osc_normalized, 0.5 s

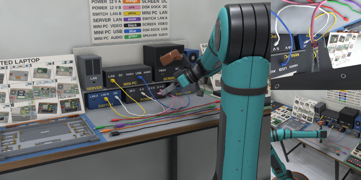R 576 -116 110, 60 58 -55, -69 72 0, 11. Camera -426 499 415, 88 -42 -24, -44 -90 -4

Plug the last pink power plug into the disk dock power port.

[0.116, -0.761, 0.102, 0.013, -0.005, -0.478, 1.00]
